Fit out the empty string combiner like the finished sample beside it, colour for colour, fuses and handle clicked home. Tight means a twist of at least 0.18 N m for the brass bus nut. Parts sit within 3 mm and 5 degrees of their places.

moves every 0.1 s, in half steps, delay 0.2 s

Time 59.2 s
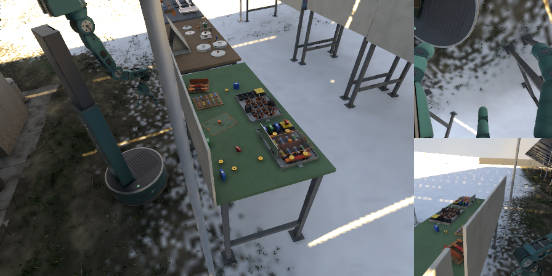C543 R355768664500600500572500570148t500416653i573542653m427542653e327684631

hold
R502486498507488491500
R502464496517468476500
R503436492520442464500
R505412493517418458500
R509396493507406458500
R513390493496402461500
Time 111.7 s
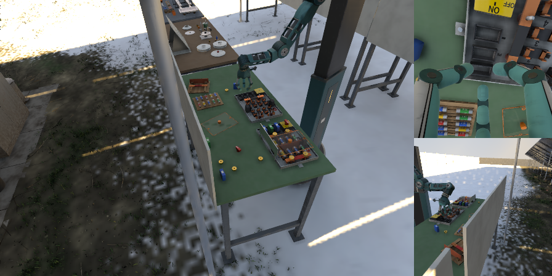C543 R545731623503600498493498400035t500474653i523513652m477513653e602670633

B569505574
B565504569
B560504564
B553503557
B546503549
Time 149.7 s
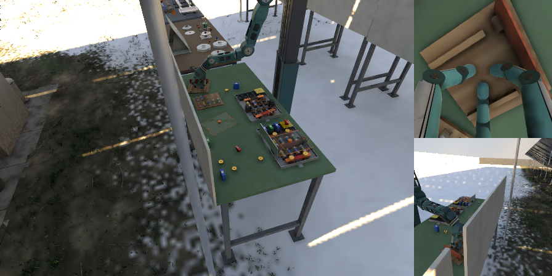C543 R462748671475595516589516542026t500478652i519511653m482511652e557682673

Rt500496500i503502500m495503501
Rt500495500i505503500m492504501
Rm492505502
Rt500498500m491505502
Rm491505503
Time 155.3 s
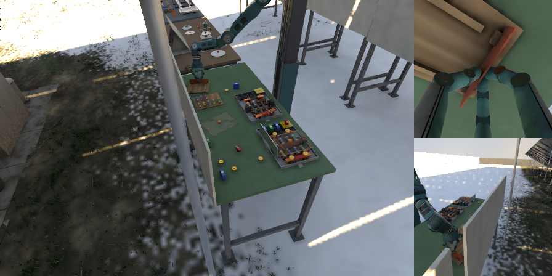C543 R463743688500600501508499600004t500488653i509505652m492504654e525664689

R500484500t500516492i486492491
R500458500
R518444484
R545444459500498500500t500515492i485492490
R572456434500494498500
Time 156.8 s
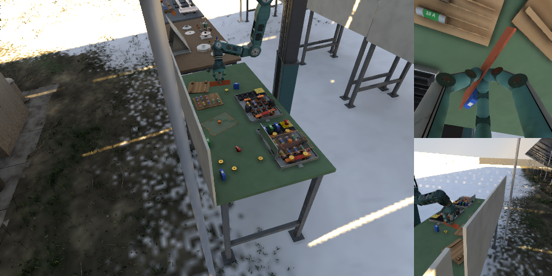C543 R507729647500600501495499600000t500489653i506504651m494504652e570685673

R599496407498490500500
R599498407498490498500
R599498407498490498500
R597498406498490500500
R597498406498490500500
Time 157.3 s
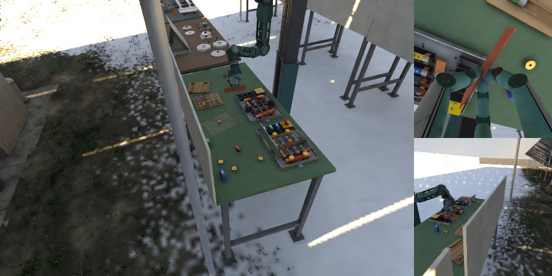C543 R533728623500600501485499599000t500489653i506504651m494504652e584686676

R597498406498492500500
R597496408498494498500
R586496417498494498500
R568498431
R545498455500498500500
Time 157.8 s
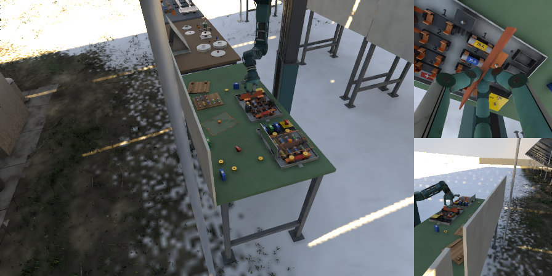C543 R559727599499600501477499597000t500489653i506504651m494504652e581686674

R521498478
hold
R498500502498500498500
R500500502
R500500500
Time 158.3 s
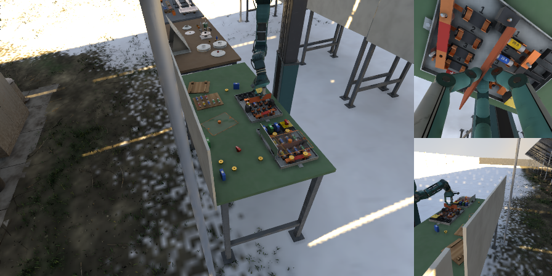C543 R569727589499600501475499597000t500489653i506504651m494504652e580686668

R498504500496500496500
R494512503492500483500
R493520507491500477500
R495522506
R496518502
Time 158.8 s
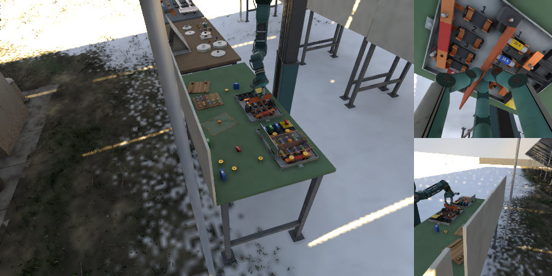C543 R569728589505600498475504597000t500489653i506504651m494504652e580686669

R494512497
R494510495498500504500
R500514498497500510500
R504522502496500514500
R506528503496500514500
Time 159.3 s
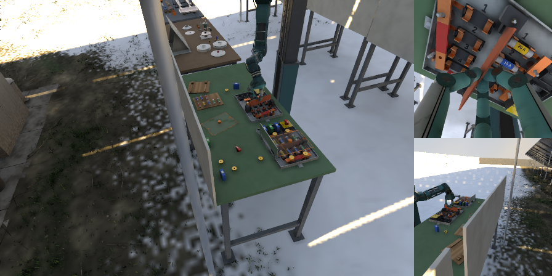C543 R568732589511599495476508597000t500489653i506504651m494504652e580686671

R504532502497500512500
R502536500
R500534500
R500526498
R500516500
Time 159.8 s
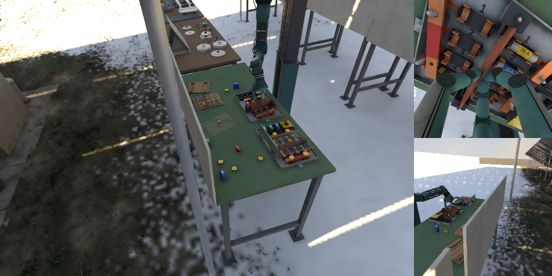C543 R569740590501600492475508596000t500489653i506504651m494504652e581686675

hold
hold
hold
R498500500t500514493i487492492m513492491
Rt500507496i494497496m506497496
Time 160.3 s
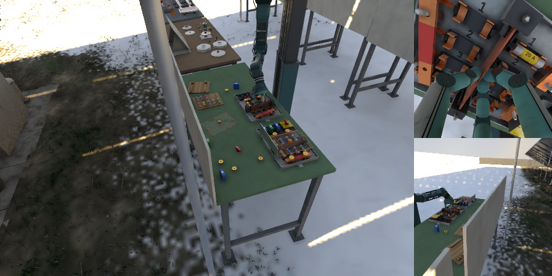C543 R569743590502600492475508596000t500489653i506504651m494504652e581686675

Rt500498498i504502500m496502499
Rt500495499i508504501m492504501
Rt500495499i508505501m492505501
Rt500496500
Rt500499501m498501501
Ri500500501
R502488500t500501500
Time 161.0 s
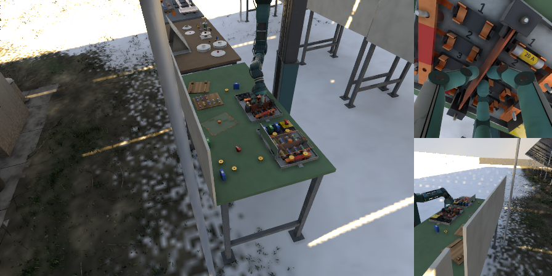C543 R568743590501600492475508596016t500483652i514508652m486508652e581686675

R500466500
R483450506500496500500
R448452518502492500500
R414466529502488500500
R389482536504482500500
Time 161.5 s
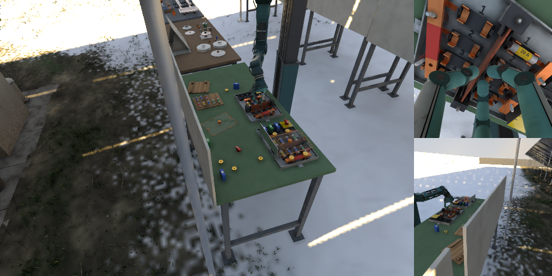C543 R567738590502600492474508596016t500484652i514508653m486508653e581686675

R379492541504476500500
R374498542504474502500
R374500542504472502500
R375500540506472503500
R375500540506472503500
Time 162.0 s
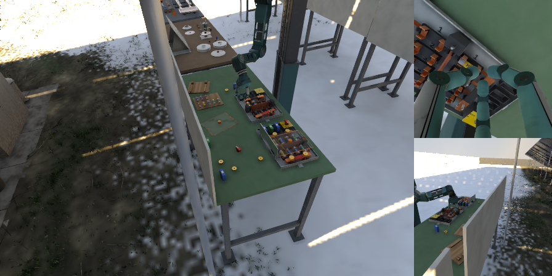C543 R540733599502600494458506591016t500484652i514508653m486508653e575685667

R374502542506472503500
R377508540504474502500
R383516539504478504500
R402528533504482504500
R435540523502488502500
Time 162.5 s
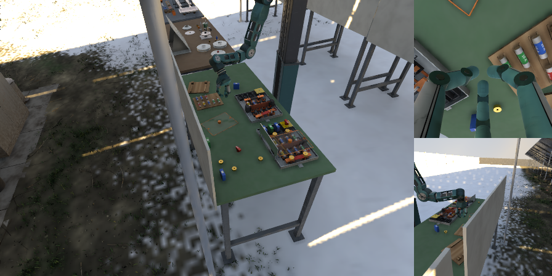C543 R508733610502600498437503578016t500484652i514508653m486508653e553679658

R466538512502494502500
R489522505
hold
R502500500500500500500
hold
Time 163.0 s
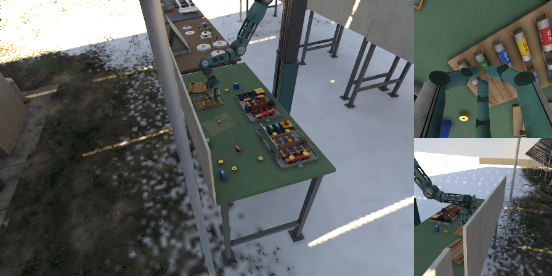C543 R492741616500600500430500571016t500484652i514508653m486508653e539673655

hold
Rt500495500i504502499m496502499
Rt500493500i506504499m494503499
Ri506503500m495503500
hold
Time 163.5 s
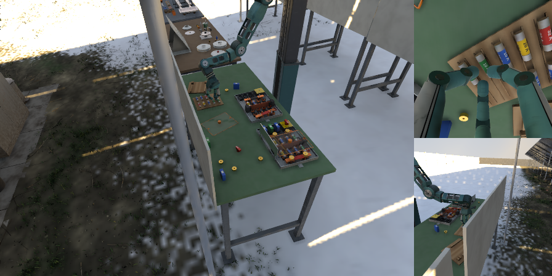C543 R492741616500600500430500571017t500483652i515508653m485509653e539673655

hold
hold
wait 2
R500508500
R500524500
R500536500500502500500
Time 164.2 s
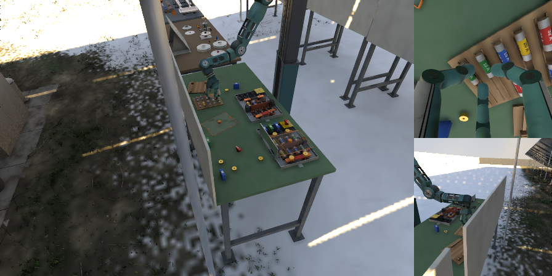C543 R493741616500600500430500571029t500477652i520512652m480511653e539673655

R502536500
R502528502
R500514502
hold
hold
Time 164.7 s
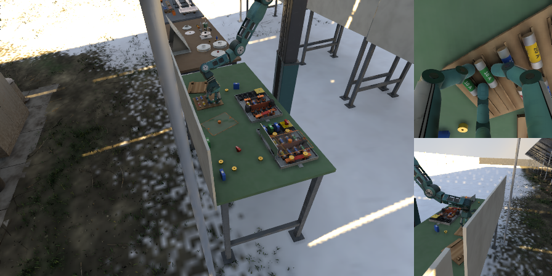C543 R493749616500600500430500572029t500477652i520511652m480511653e538672655

Rt500502500i498499500m502499500
Rt500505500i496498500m504498500
Rm504497500
Rt500505500i496497500m505497500
R500502498t500504500i499500500m505497500
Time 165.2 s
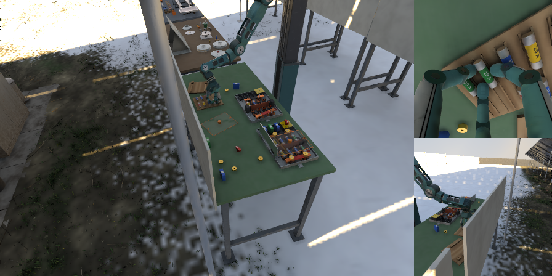C543 R493749616500600500430500572024t500480652i518510653m481511653e538671655

Rt500501500i498499499m503498499
R500500498t500500499i497498498m502499498
R500478498t500502499i495497498m504498498
R504448498
R533430496i496498499
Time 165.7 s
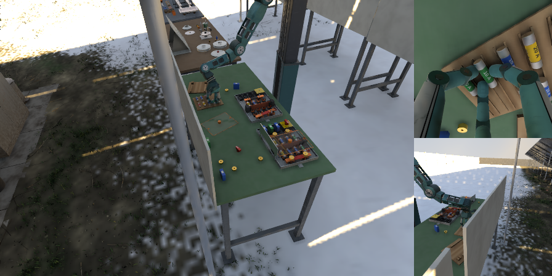C543 R493748616500600500430500572019t500483652i517510652m485509652e538672655

R571428492
R610446486
R633470483
R645490482
R645498480
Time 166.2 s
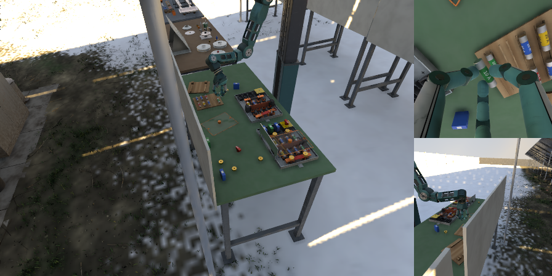C543 R509733614500600500430500572017t500484652i517510653m486508652e551679658

R645500480
R643502480500498498500
R643502482
R643502482
R643504482
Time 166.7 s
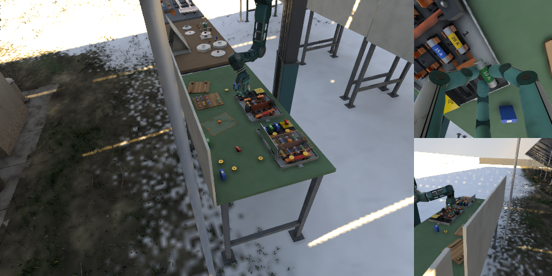C543 R546732609500600501430499571017t500484652i517510653m486508652e575685668

R637508481
R610518484
R576528488
R539524494
hold
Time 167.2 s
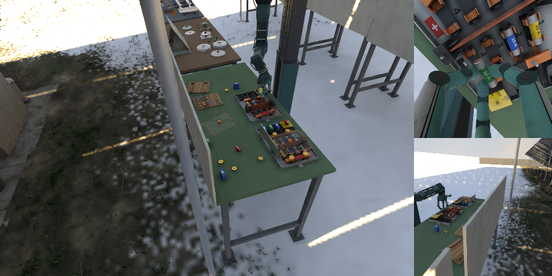C543 R579735604500600501430499571017t500484652i517510653m486508652e583686680

hold
hold
R502514500496500500500
R502526500494500499500
R502530500
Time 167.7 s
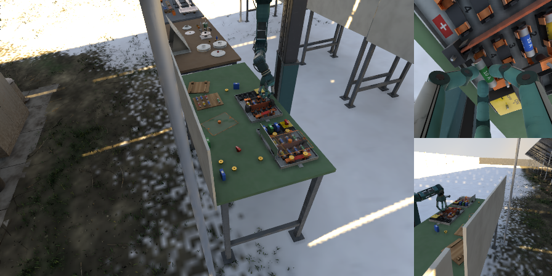C543 R582737604500600500430500571017t500484652i517510653m486508652e582686681

R500526500
R500516500498498500500
hold
hold
hold
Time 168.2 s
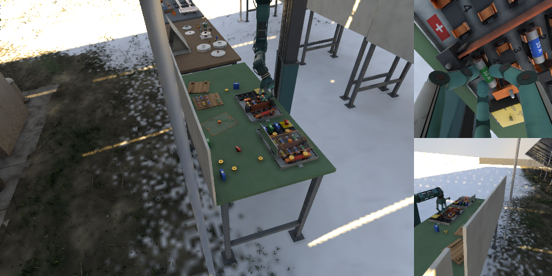C543 R582743604501600497429503571017t500484652i517510653m486508652e583685682

Rt500499500i497499499m499500500
Rt500497500i500500499m497502500
Rt500495501i501501500m496503501
Rt500495500m496503501
Rt500495501i501501500m496502502
R500498498t500495501m496502501
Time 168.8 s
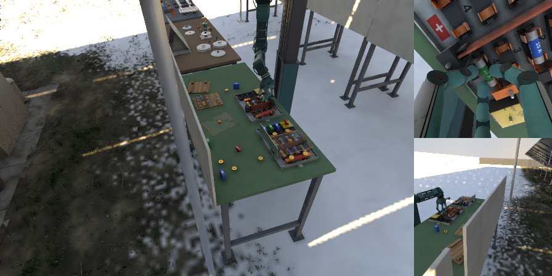C543 R582743604501600497429503570020t500482652i517510653m484509652e583685683

R496490496502502500500t500495501m496502501
R489482495t500495501
R483482492504500500500m499500500
R481490492t500499501m501499500
R487498494t500502500
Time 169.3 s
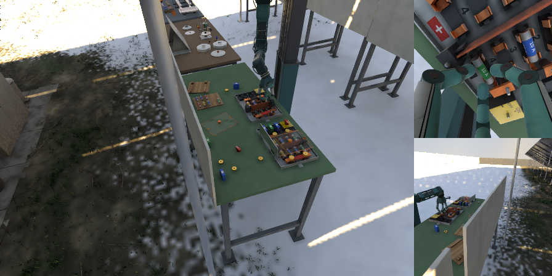C543 R581741603501600498430502571028t500477653i518511653m480512653e583685682

R494504499502500500500
R500512500
R500518500
R500520500
R500524502
